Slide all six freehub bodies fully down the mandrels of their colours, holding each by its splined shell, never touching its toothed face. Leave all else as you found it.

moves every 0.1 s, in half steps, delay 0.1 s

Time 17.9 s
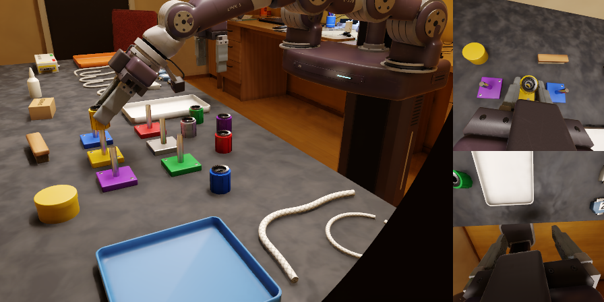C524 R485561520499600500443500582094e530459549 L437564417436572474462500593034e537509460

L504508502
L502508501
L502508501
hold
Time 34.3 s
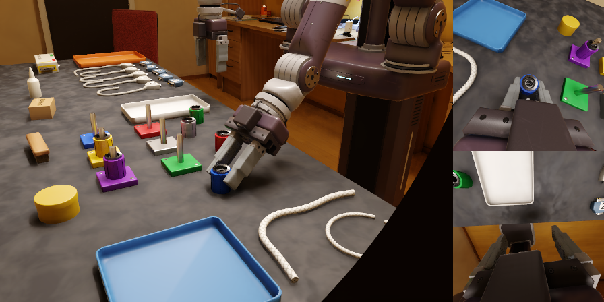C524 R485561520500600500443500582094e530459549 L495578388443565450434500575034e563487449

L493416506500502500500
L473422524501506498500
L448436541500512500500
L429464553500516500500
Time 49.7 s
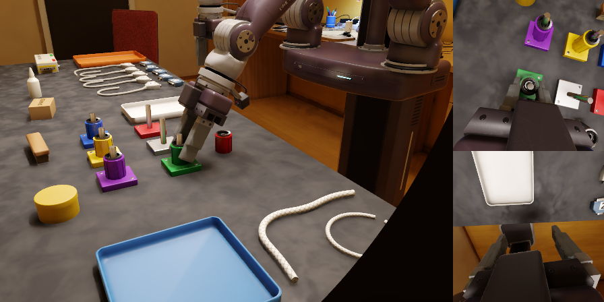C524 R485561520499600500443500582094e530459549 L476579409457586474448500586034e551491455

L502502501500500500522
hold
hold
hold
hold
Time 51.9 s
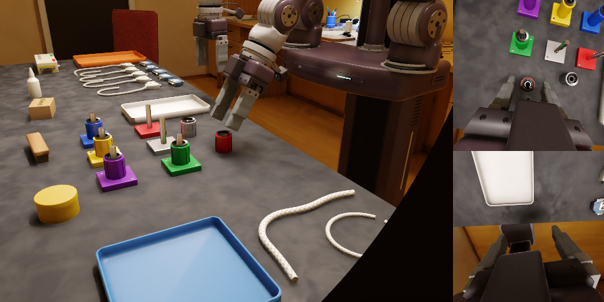C524 R485561520499600500443500582094e530459549 L496570429456587477454500589056e566472466

L503514503
L501530503
L502538501
L502540501
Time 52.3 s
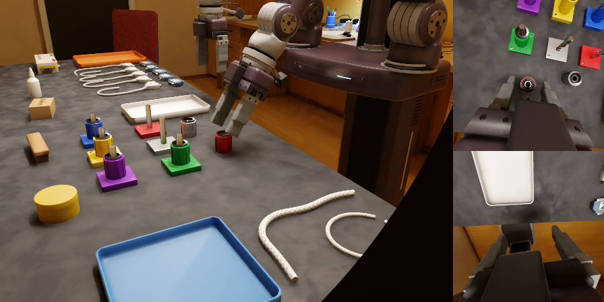C524 R485561520499600500443500582094e530459549 L496574429456587477454500589056e564473466

L502530501
L501518503
hold
L502502501
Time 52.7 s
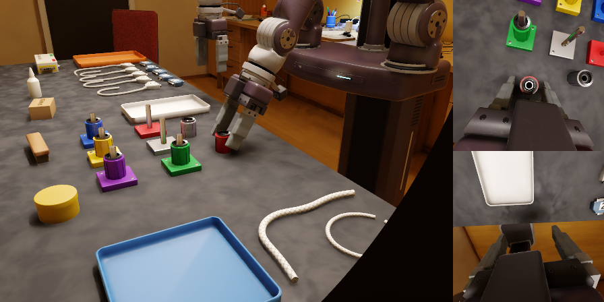C524 R485561520499600500443500582094e530459549 L496581429456587477454500589056e562477464

hold
hold
L502498501500500500460
L502498501500500500460
L502498501500500500460
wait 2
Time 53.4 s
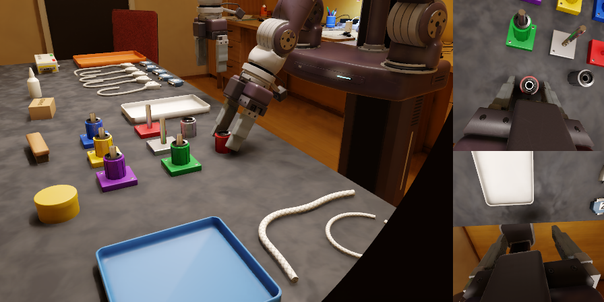C524 R485561520499600500443500582094e530459549 L496581429456587477454500589056e561478464

L502498501500500500464
hold
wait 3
L502480501
L502458501
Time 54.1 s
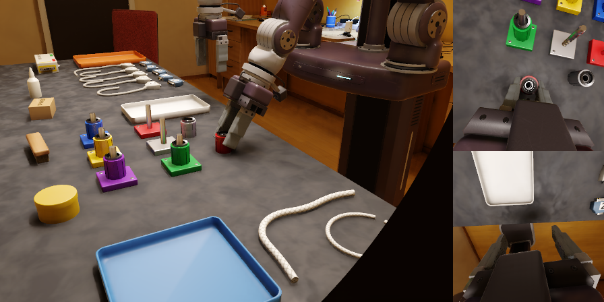C524 R485561520499600500443500582094e530459549 L496581429456587477454500589033e562477464

L501432503
L495418507500502500500
L473422517500506500500
L448436533500510500500
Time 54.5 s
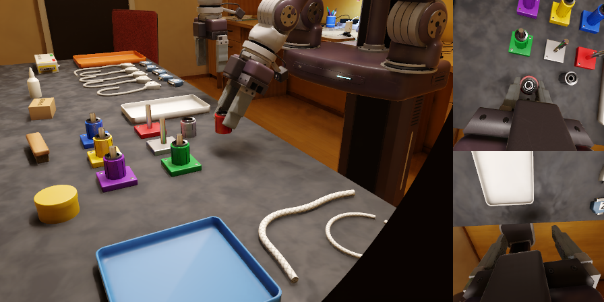C524 R485561520499600500443500582094e530459549 L495568430455587477454500589033e567471467

L427462546500514500500
L417486550500518500500
L413496553499518502500
L414498556499516502500
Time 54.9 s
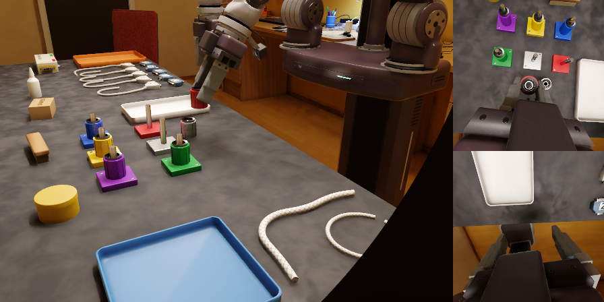C524 R485561520499600500443500582094e530459549 L478560439454587482464500593033e559473471

L414496556501516503500
L418496553501514503500
L430500545499512502500
L444504536498510504500
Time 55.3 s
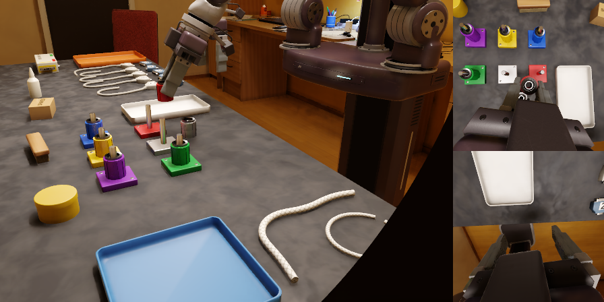C524 R485561520499600500443500582094e530459549 L462559449453587487473500596033e550480474

L465510522500506504500
L487516510
L498512504
hold
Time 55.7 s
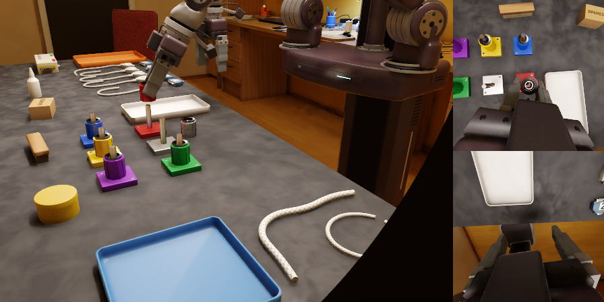C524 R485561520499600500443500582094e530459549 L453562454451587489478500597033e545486475

L503498499
L503498499
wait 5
L501502498
L500508496
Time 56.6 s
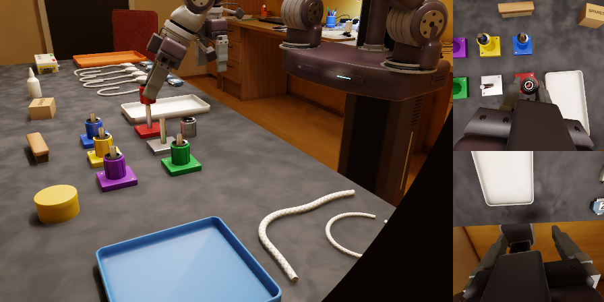C524 R485561520499600500443500582094e530459549 L453563454451586489478500598033e544487475

L500510496
L503508499
L504506502
L502506501
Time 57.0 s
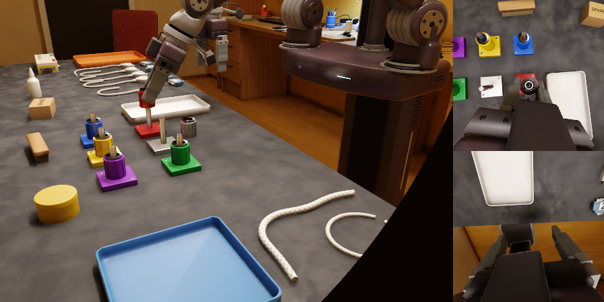C524 R485561520500600500443500582094e530459549 L453565453451587489478500598033e544488475

L502508501
L502506501
L502504501
hold
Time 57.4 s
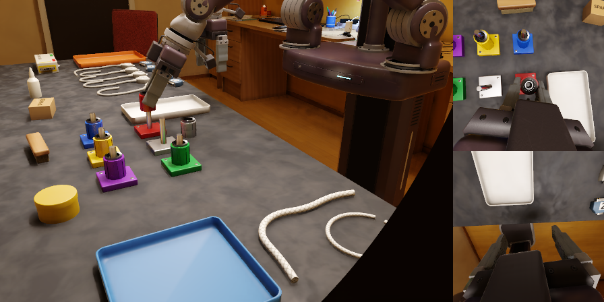C524 R485561520499600500443500582094e530459549 L453567454451587489478500597033e543489475

hold
hold
L502512501
L502528501
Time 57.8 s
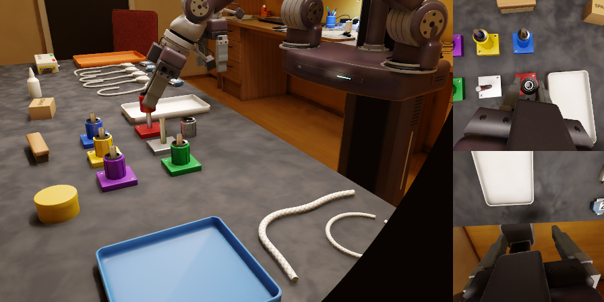C524 R485561520499600500443500582094e530459549 L453569454451587489478500597033e543490475

L502540501
L502540501
L502530501
L502520501
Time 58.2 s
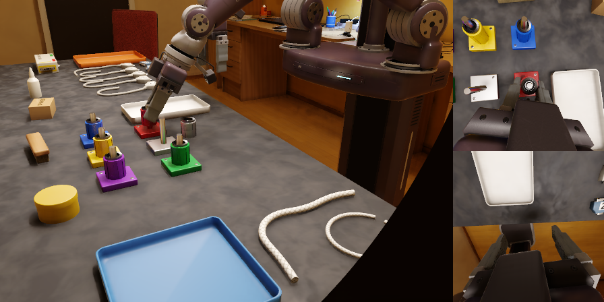C524 R485561520499600500443500582094e530459549 L453577453451586489478500598033e541494474

hold
L502500501
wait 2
L502502501500502500523
hold
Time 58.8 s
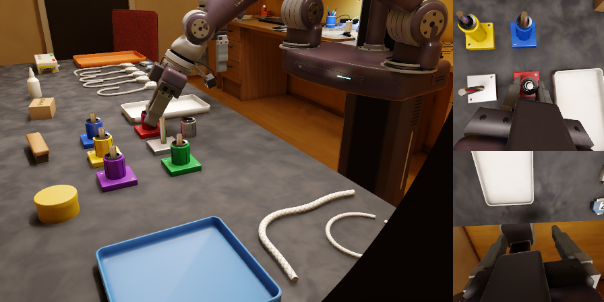C524 R485561520499600500443500582094e530459549 L453578454451586489478500597033e541495474

hold
hold
hold
hold
L503480499
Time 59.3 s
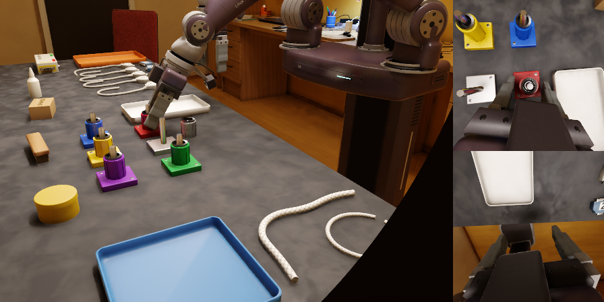C524 R485561520499600500443500582094e530459549 L453579454451586489479500598056e541495474

L503458499
L507438499500498500500
L518430499
L544440492500496500500
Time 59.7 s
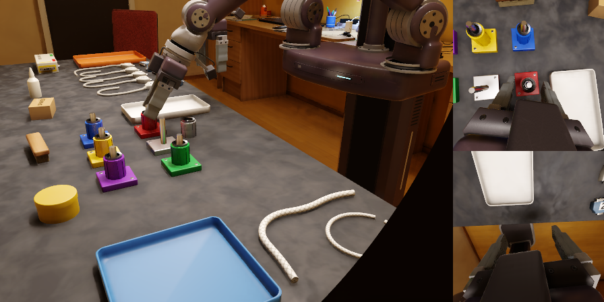C524 R485561520500600500443500582094e530459549 L454569453451586489478500598056e544487475

L571462484501494498500
L586482481501494498500
L583502482501492498500
L564522487
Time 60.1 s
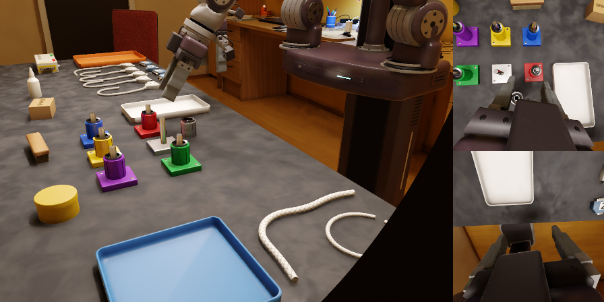C524 R485561520500600500443500582094e530459549 L468562451451586487474500597056e556475474

L541536491501496498500
L519536495
L507526499
L504512500
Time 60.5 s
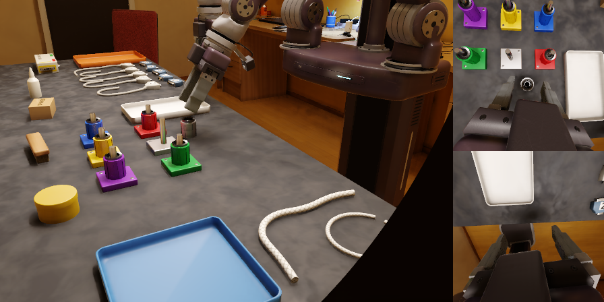C524 R485561520500600500443500582094e530459549 L475568449452587486472500596056e557476474

L504502502
hold
hold
hold
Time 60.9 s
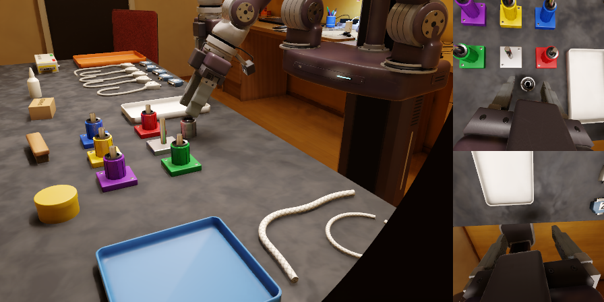C524 R485561520499600500443500582094e530459549 L476570449452587486471500596056e556477473

L502514501
L503530503
L503538503
L502538501499500502500
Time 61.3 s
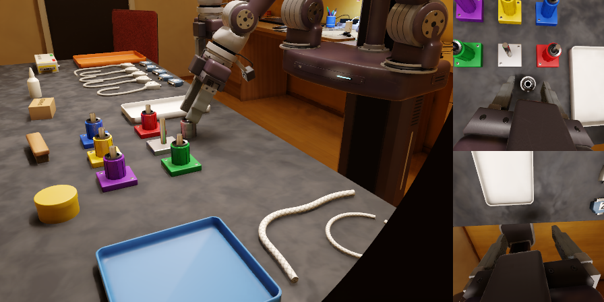C524 R485561520499600500443500582094e530459549 L476576449452587486471500596056e554480473

L502530501
L502520501
L502508501
L502500501
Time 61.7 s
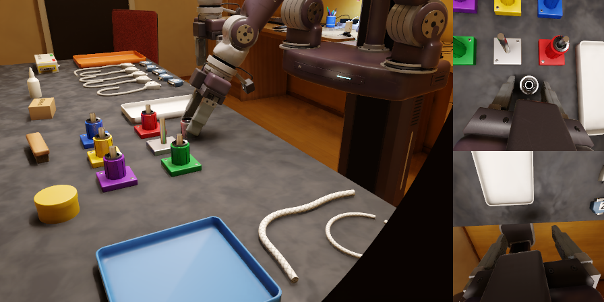C524 R485561520499600500443500582094e530459549 L476581449452587486471500596056e552483473

hold
hold
L502498501500500500460
L502498501500500500460
L502498501500500500464
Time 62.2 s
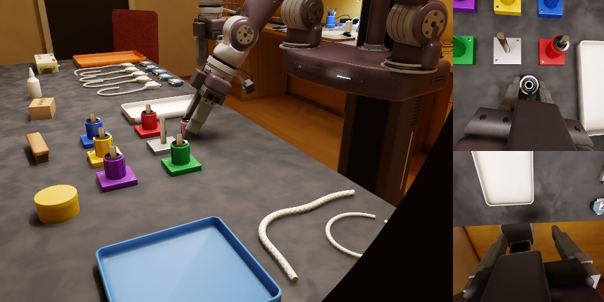C524 R485561520499600500443500582094e530459549 L476581449452587486471500596034e552482473

hold
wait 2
L502476501
L503450499
L500422496
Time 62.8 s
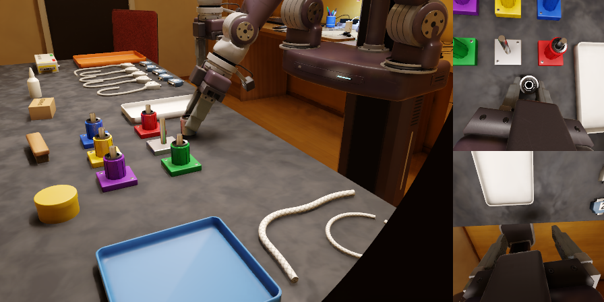C524 R485561520500600500443500582094e530459549 L476577449452586486471500596034e553481473

L494408489500498500500
L477422462500494500500
L460448434500490500500
L455478425500490500500
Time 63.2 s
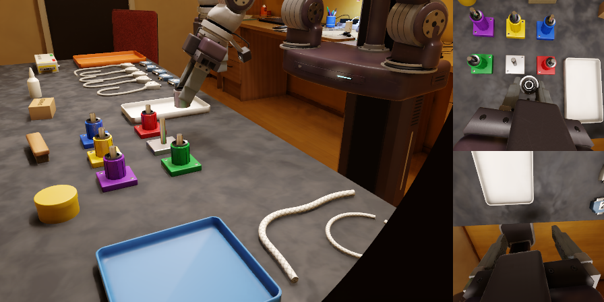C524 R485561520499600500443500582094e530459549 L471560442453587484468500595034e556476471

L459494431499490502500
L474510457
L491518481497496501500
L498512495
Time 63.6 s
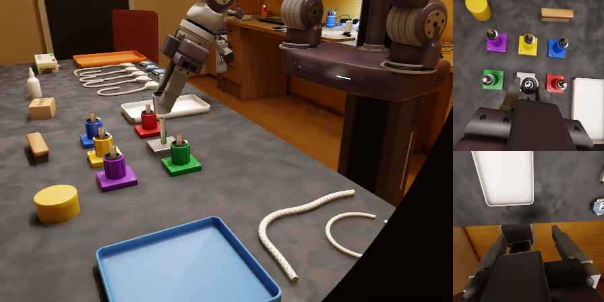C524 R485561520499600500443500582094e530459549 L465562431454587482463500593034e551482466

hold
hold
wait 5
L504504502
L504512502
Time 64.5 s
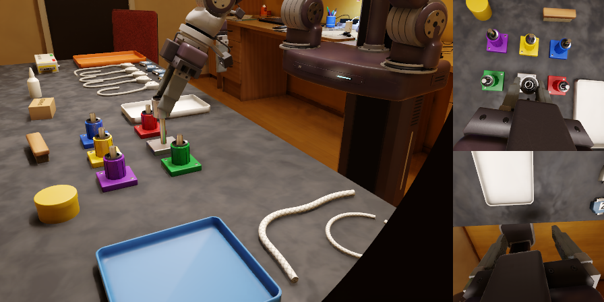C524 R485561520499600500443500582094e530459549 L465563431454587481463500593034e550483466

L504514502
L502510501
L502510501
L502508501
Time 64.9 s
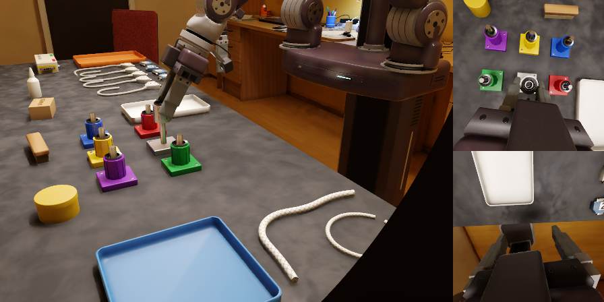C524 R485561520499600500443500582094e530459549 L465566431454587481463500593034e549485466

hold
L502500501
hold
hold
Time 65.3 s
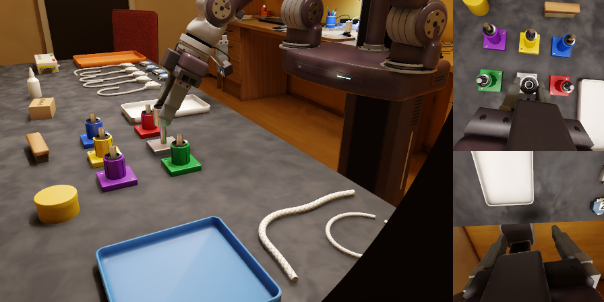C524 R485561520500600500443500582094e530459549 L465567431454587481463500593034e549485466

L502512501
L503530499
L503540499
L502538501
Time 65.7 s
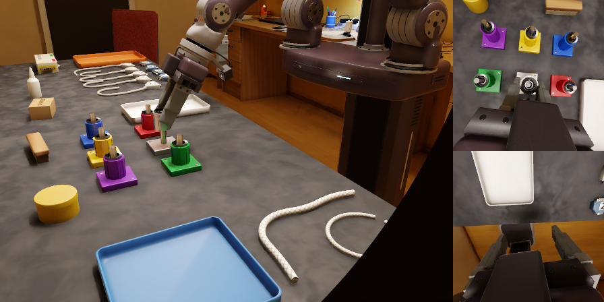C524 R485561520499600500443500582094e530459549 L465571431454587481463500593034e548487465

L502530501
L502520501
L502508501
hold
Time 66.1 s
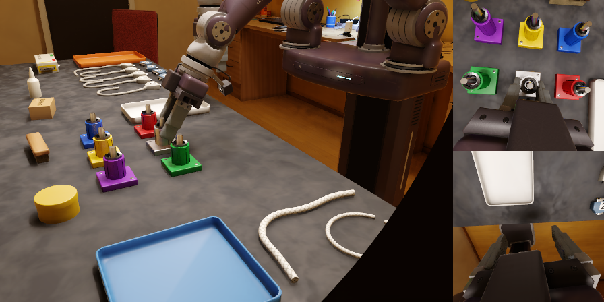C524 R485561520499600500443500582094e530459549 L465578431454587481463500593034e546491465

hold
L502502501500500500522
hold
hold
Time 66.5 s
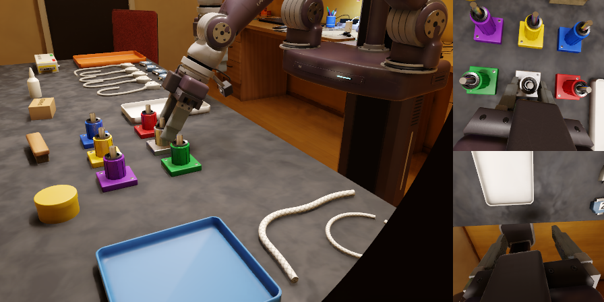C524 R485561520499600500443500582094e530459549 L465578431454587481463500593055e546491465

hold
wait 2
L503478499
L503456499
L507432503
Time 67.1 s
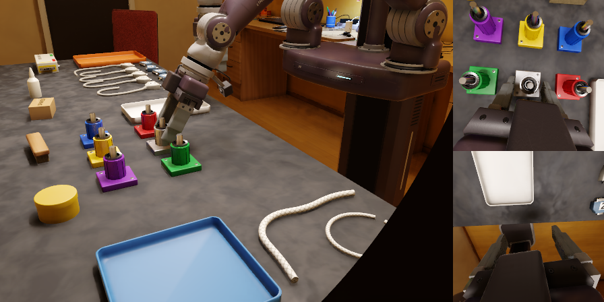C524 R485561520500600500443500582094e530459549 L465575431454587481463500593056e548488465

L515420506
L533422514
L554432520
L560448522
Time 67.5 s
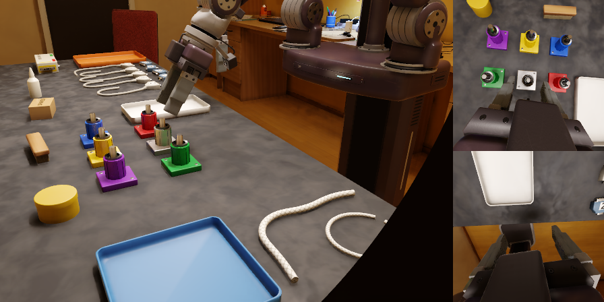C524 R485561520500600500443500582094e530459549 L470560433453586481463500593056e556476468

L556464521
L543478516
L529486510
L515494506
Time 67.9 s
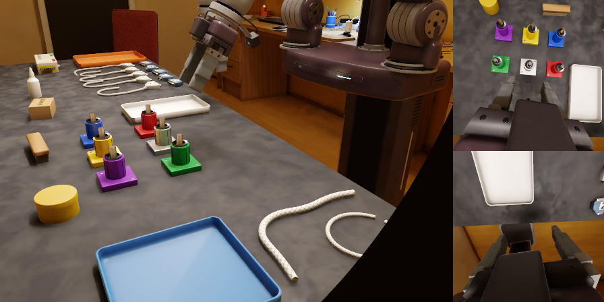C524 R485561520500600500443500582094e530459549 L480552437453586481463500593056e564469471

L507498503
hold
hold
hold
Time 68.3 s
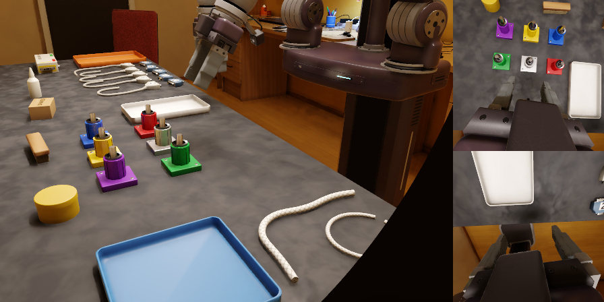C524 R485561520500600500443500582094e530459549 L481552438454587481463500593056e565468472

hold
hold
hold
hold
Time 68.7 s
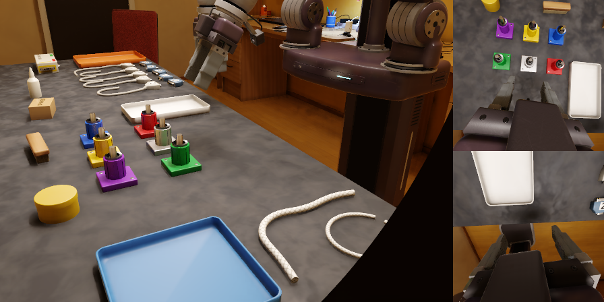C524 R485561520499600500443500582094e530459549 L481552438454587481463500593056e565468472

hold
hold
hold
hold
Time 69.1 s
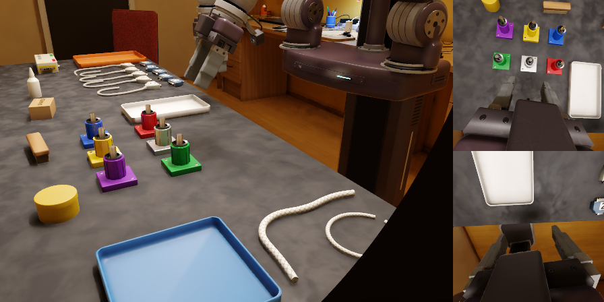C524 R485561520499600500443500582094e530459549 L481552438454587481463500593056e565468472

done
